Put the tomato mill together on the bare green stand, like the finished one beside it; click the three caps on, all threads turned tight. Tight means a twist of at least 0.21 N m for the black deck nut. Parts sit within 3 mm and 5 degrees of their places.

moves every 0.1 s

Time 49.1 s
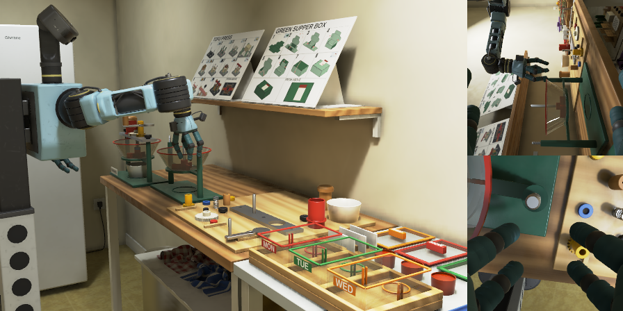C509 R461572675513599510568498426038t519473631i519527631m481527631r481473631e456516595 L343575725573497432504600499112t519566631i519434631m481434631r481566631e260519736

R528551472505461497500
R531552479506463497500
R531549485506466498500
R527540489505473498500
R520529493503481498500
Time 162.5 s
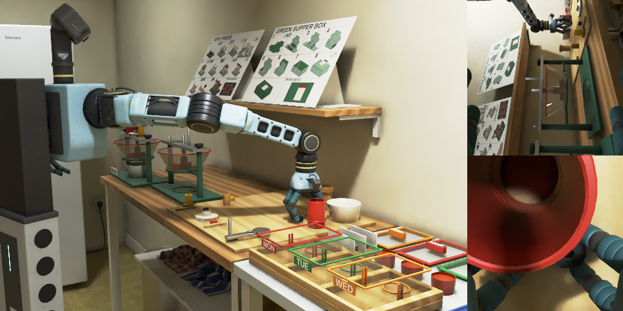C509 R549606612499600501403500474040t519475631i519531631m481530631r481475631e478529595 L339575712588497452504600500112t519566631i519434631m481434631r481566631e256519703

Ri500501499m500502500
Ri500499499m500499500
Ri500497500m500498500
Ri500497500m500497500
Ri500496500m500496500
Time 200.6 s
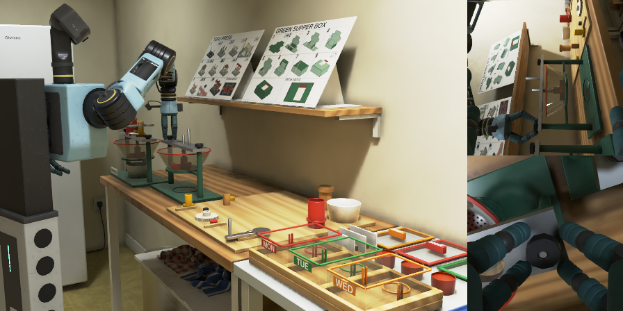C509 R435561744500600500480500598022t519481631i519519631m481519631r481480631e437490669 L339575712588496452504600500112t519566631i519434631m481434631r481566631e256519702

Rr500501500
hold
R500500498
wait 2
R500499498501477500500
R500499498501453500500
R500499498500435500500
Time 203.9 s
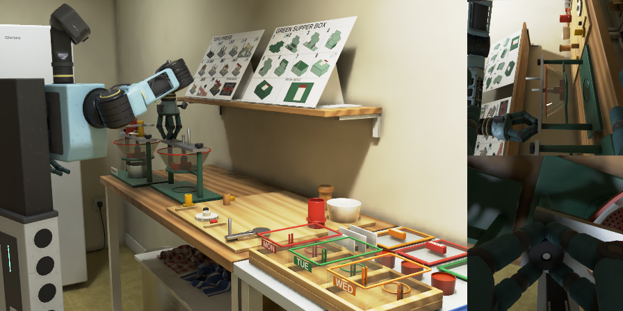C509 R435562744500600500567500426000t519495630i519506630m481509630r481492630e451504669 L339575712588496452504600500112t519566631i519434631m481434631r481566631e256519702

R500499498501562500500i500468477m500465477
R500498499501568500500t499521487i500468476m500467477r500529480
R500497500501570500500t498522485i500466472m500466473r500530476e493489500
R500497500500571500500t498524482i500463467m500464468r500533471
R500497500500571500500t498525481i500462465m500463466r500534469
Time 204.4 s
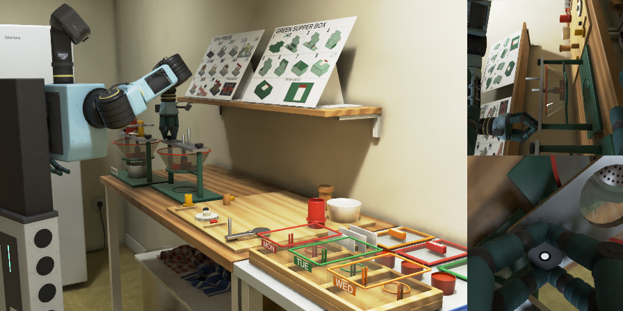C509 R435562744500600500473500404000t520497628i519504629m481504629r481499627e449501669 L339575712588496452504600500112t519566631i519434631m481434631r481566631e256519702

R500497500500570500500
R500497500501570500500t498525482
R500497499501570499500
R500497499500571499500r500533470
R500497499500567500500
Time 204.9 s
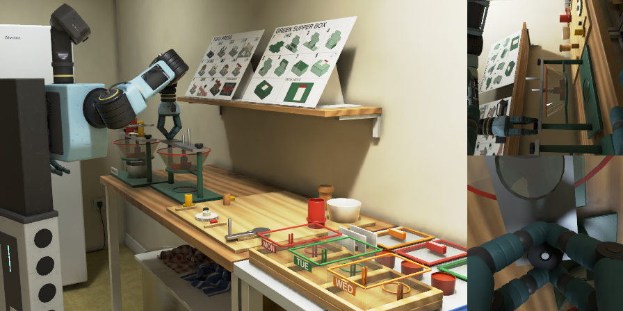C509 R435562744500600500403500475000t520497628i519504630m481505630r481499627e447497669 L339575712588496452504600500112t519566631i519434631m481434631r481566631e256519702

R500497499500547500500t498523484i500464469m500464469r500530474
R500497499501525500500t498526481i500461464m500461464r500533470e494494501
hold
hold
Rr500531471
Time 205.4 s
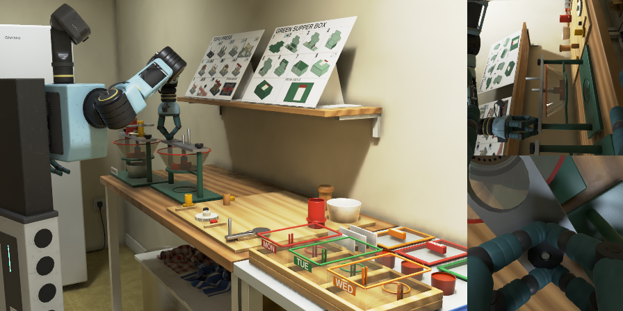C509 R435562744500600500400500507000t520496629i519504630m481507630r481501626e445495669 L339575712588496452504600500112t519566631i519434631m481434631r481566631e256519702

R499497499500503500500
R499497499500517500500
R499497499500531500500m500459463
R499497499501529500500r500531472
R499497499501518500500m500458462
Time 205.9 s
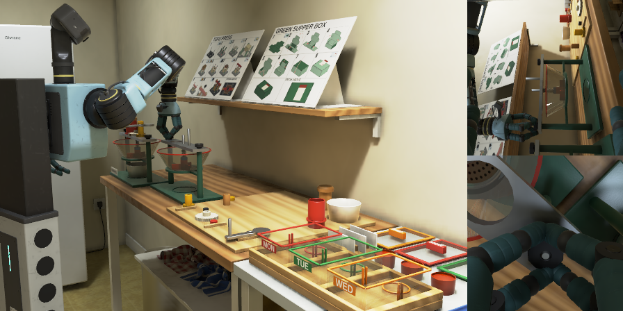C509 R435562744500600500406500534000t520496629i519504630m481508631r481502626e444494669 L339575712588496452504600500112t519566631i519434631m481434631r481566631e256519702

hold
hold
hold
R499497499500518500500
R499498499500533500500
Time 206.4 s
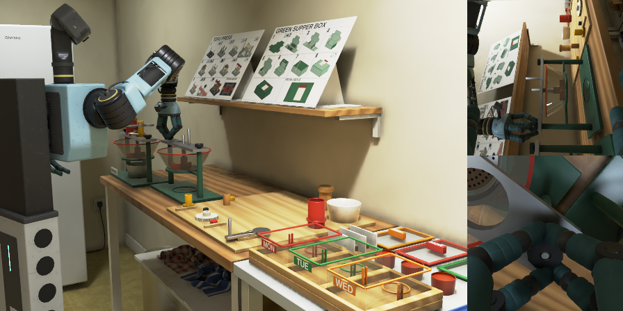C509 R435562744500600500411500545000t520496629i519504630m481509631r481502626e444494669 L339575712588496452504600500112t519566631i519434631m481434631r481566631e256519702

R499498499500532500500
hold
Rr500529473
R500498499501503500500
R500498499
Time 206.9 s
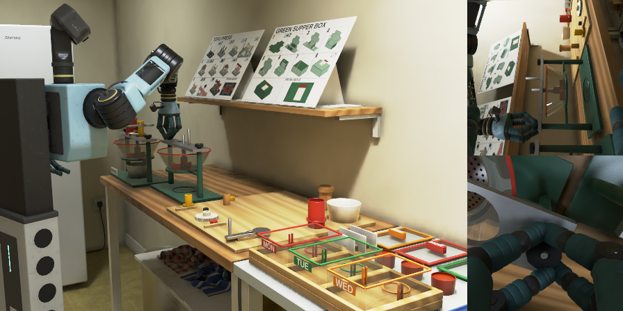C509 R435562744500600500422500563000t520495629i519504630m481509631r481502625e442493669 L339575712588496452504600500112t519566631i519434631m481434631r481566631e256519702

hold
Rt499527481i500462465m500457462r500529474
Rt499518489i500472478m500466475r500519485
Rt499500499i500495495m500490493r500497500
Rt499486502i500515501m500509499r500479505
Rt499485503i500517502m500511500r500477506
Rt499487502i500519502r500473506
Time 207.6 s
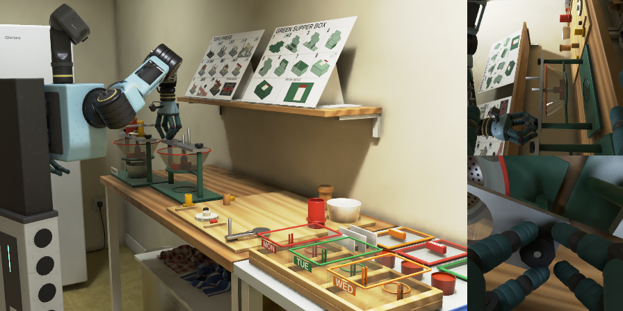C509 R434561745500600500423500564014t520486630i519516631m481517631r481495627e442493669 L338575713588496452504600500112t519566631i519434631m481434631r481566631e256519702

Rt499489502i500510501r500474506
Rt498491501i500503500r500473505
Rt498491501r500471505
Rt499496501r500471505
Rt500502500r500498501
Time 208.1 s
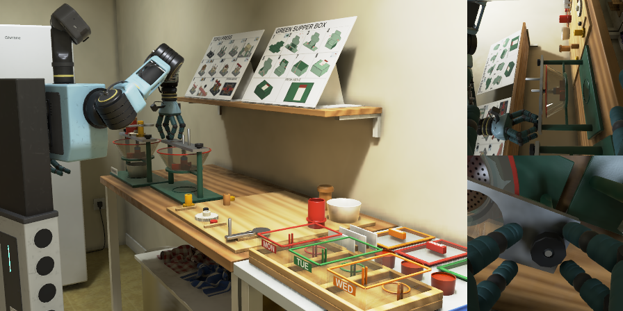C509 R436561744500600501423499564030t518475632i519522631m481521631r481466632e443492668 L340574712588497452504600501112t519566631i519434631m481434631r481566631e256519702

Rr500510499
Rr500513499
Rt500502500
hold
hold
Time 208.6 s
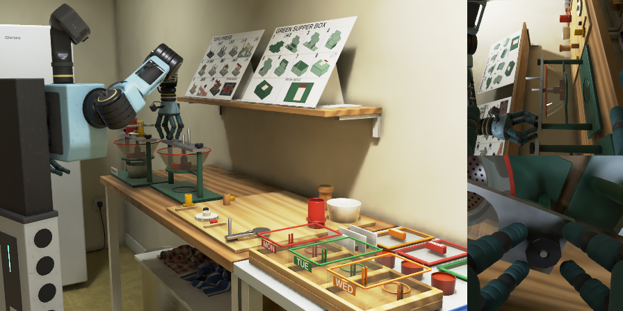C509 R435561744500600500423500564026t518479631i519522631m481521631r481478632e443493669 L339575712588496452504600500112t519566631i519434631m481434631r481566631e256519702

R500499498500481500500t500501500i500499500m500498500r500502500
R500499499500461500500t500505499i500493499m500492498r500508498
R500499499500446500500t500501500i500499500m500499500r500502500
R501499498500443500500t500501500i500499500
R500500498500442500500
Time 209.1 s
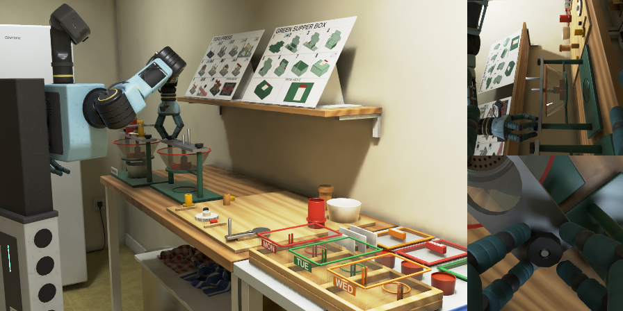C509 R435561744500600500400500508021t518481631i519519631m481518631r481482631e445495669 L339575712588496452504600500112t519566631i519434631m481434631r481566631e256519702

R500500498500445500500t500505500i500496500m500495500r500505500
R500500498500461500500m500495500
Rt500505500i500495500m500495500r500506500
Rt500505500i500495500m500495500r500505500
Rt500505500i500496500m500495500r500505500
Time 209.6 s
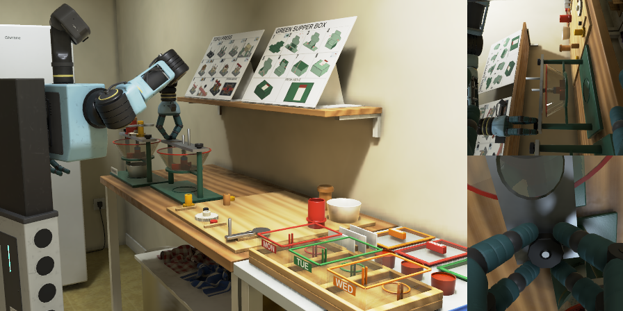C509 R435561744500600500406500465009t518488631i519513631m481512631r481488631e447497669 L339575712588496452504600500112t519566631i519434631m481434631r481566631e256519702

Rt500505500i500495500m500495500r500505500
Rt500505500i500501500m500495500r500506500
Rt500500499i500501500m500499500r500506500
Rt500507497i500489496m500490496r500510496
Rt500519490i500470484m500472483r500527483
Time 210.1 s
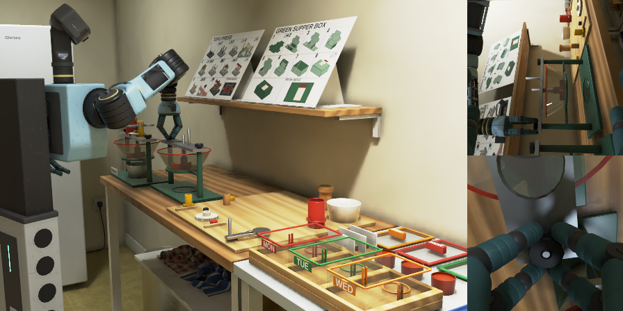C509 R435562744500600500406500466003t519492631i519511631m481508631r481494631e447497669 L339575712588496452504600500112t519566631i519434631m481434631r481566631e256519702

Rt500524486i500464476m500466475r500532476
Rt500523485i500468477m500466474r500531476
R500498499501504500500t500524484i500468476m500463471r500534472
R500498499501523500500t499526481i500465470m500461466r500536467
R500498499500542500500t499527480i500463468m500460464r500538465e491492501
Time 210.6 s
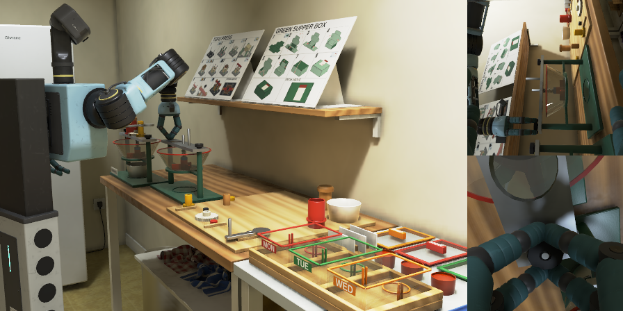C509 R435562744500600500402500478000t520495629i519504628m481507630r481497629e447497668 L339575712588496452504600500112t519566631i519434631m481434631r481566631e256519702

R500498499500539500500
R501497499500524500500
Rr500535467
R501497499
hold
R501497499500504499500
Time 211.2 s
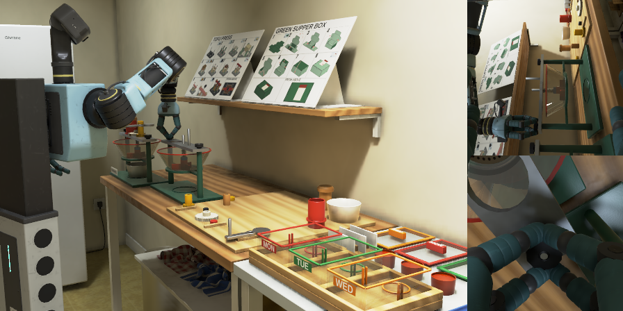C509 R435562744500600500400500505000t519494629i519503628m481507630r481498629e445495668 L339575712588496452504600500112t519566631i519434631m481434631r481566631e256519702

R501497499500515499500
R501497499500525500500
R501497499500523500500
R501497499500515500500r500535467
hold
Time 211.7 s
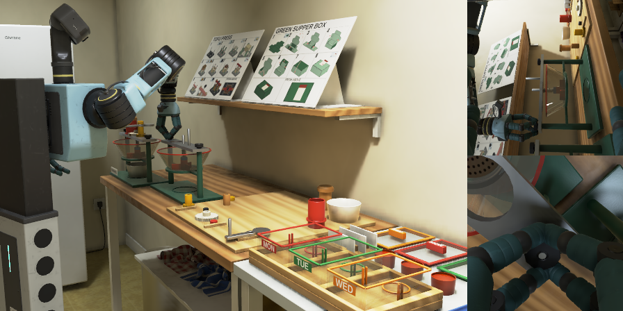C509 R434562744500600500404500526000t520497628i519503628m481507630r481498629e444494669 L339575712588496452504600500112t519566631i519434631m481434631r481566631e256519702

Rt499525483
hold
Ri500466469
Rt499515490i500475481m500469477r500526479
Rt499497500i500497497m500492494r500502496
Rt499483503i500515502m500511500r500483502
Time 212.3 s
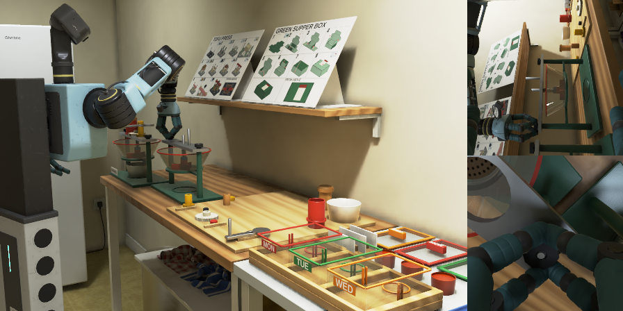C509 R435562745500600500404500528000t520495628i519503627m481508630r481496628e444494669 L339575712588496452504600500112t519566631i519434631m481434631r481566631e256519702

Rt499481504i500520504m500514501r500481503
Rt499482504i500521504r500480503
Rt498486502i500511502r500480503
Rt498494500i500503500r500489501
Rt499501500i500499500r500499500
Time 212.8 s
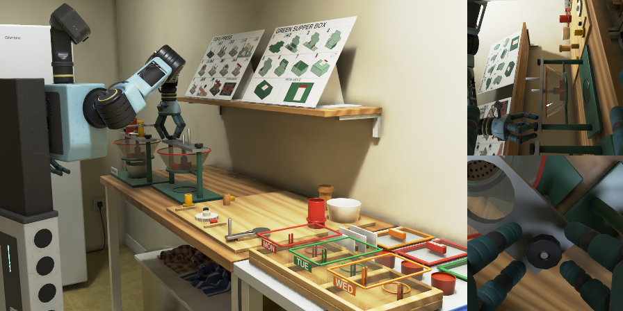C509 R435561744500600500404500529032t518474631i519523631m481521631r481474631e444494668 L339575712588497452504600500112t519566631i519434631m481434631r481566631e256519702

Rt500504500i500498500r500504500
Rt500504500
hold
hold
hold
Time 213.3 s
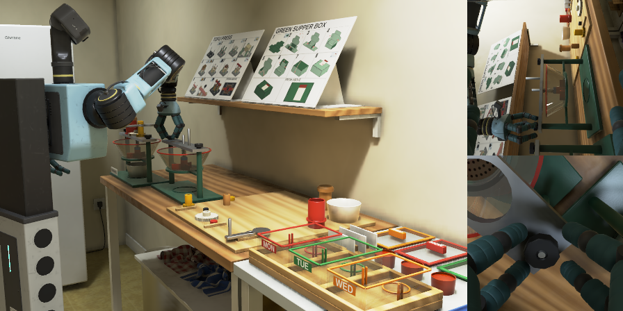C509 R435561744500600500404500529026t518479631i519521631m481521631r481479631e444494669 L339575712588496452504600500112t519566631i519434631m481434631r481566631e256519702

R501490497
R502480493500499500500
R508473481500495500500
R515471467500490500500
R522473454500486500500
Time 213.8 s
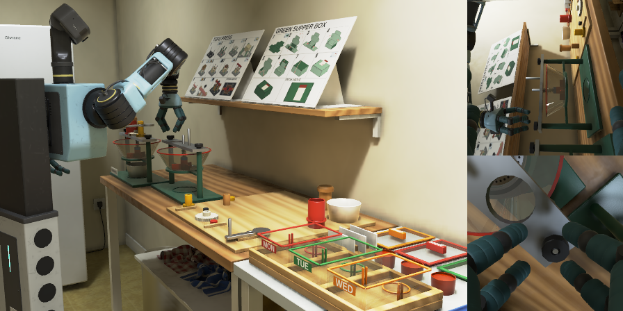C509 R438553738500600500403500522026t518479631i519521631m481521631r481479631e447489663 L339575712588496452504600500112t519566631i519434631m481434631r481566631e256519702

R526475446500484500500
R528477442499483500500
R528479441499483500500
R529484440499483500500
R529489440499483500500
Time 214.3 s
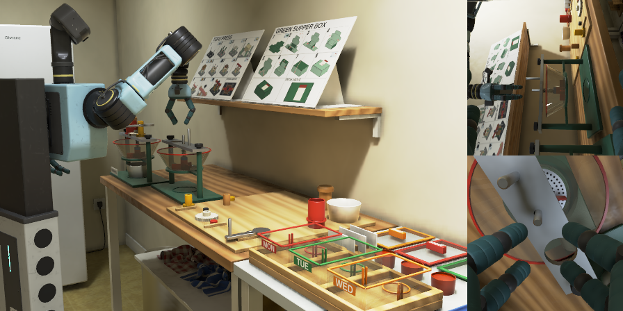C509 R450544714500600501400500498026t518479631i519521631m481521631r481479631e460482640 L339575712588496452504600500112t519566631i519434631m481434631r481566631e256519702

R530497440499482500500
R531504440499482500500
R532512442499482500500
R533518443499483500500e522532446
R533523445499483500500e522543448
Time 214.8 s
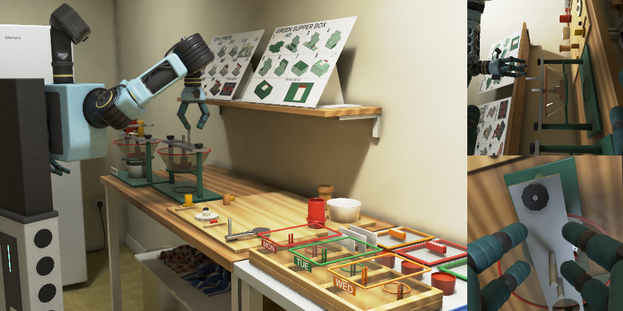C509 R464547689500600501404500472026t518479631i519521631m481521631r481479631e470489614 L339575712588496452504600500112t519566631i519434631m481434631r481566631e256519703

R533526446499484500500
R534528447499484500500
R533529448499484500500t500495500i500505500m500505500r500495500e504547453
R531530449498483499500e499547455
R527532449499481499500
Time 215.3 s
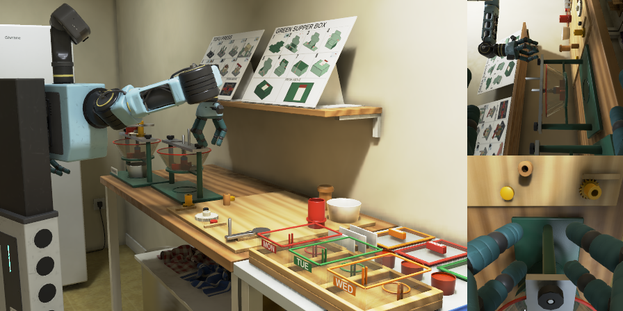C509 R478559667499600501414500449034t518475631i519525631m481525631r481475631e474509592 L339575712588497452504600500112t519566631i519434631m481434631r481566631e256519703

R518535449499474499500
R509538447499467499500
R501539447499461499500
R498540446499459499500e465546456
R497540446499459500500e459540459
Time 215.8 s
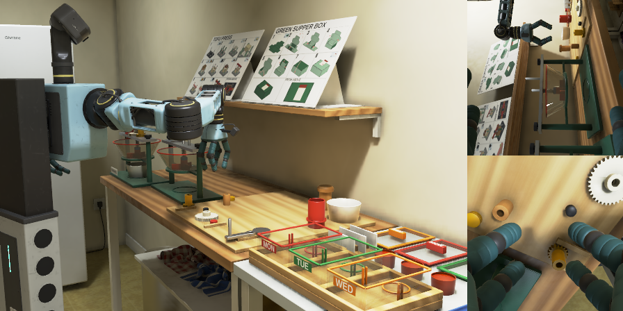C509 R482576645500600502450501413036t518474631i519526631m481526631r481474631e465531573 L339575712588497452504600500112t519566631i519434631m481434631r481566631e256519702

R498540445499459500500e453529460
R498539447499461500500e452523466
R498536451499463499500e453518472
R499529461499470499500
R499521472499478499500
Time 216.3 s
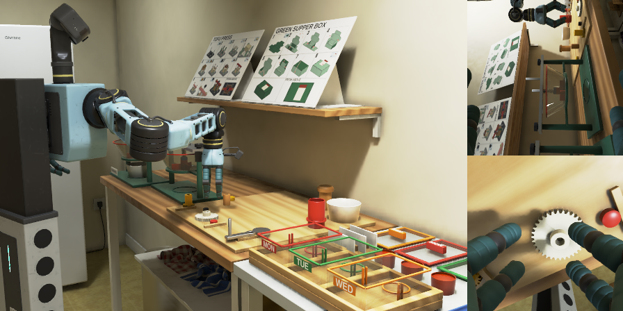C509 R481591624500600501502501400036t518474631i519526631m481526631r481474631e445542558 L339574712588497452504600501112t519566631i519434631m481434631r481566631e256519703

R499512484499488500500
hold
hold
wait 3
R500500501
R500500502
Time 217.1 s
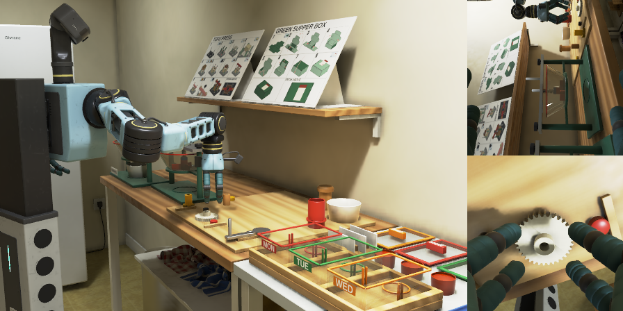C509 R481593622500600500509500400036t518474631i519526631m481526631r481474631e442542557 L339575712588497452504600500112t519566631i519434631m481434631r481566631e256519703

hold
hold
hold
R499508500
R498517500
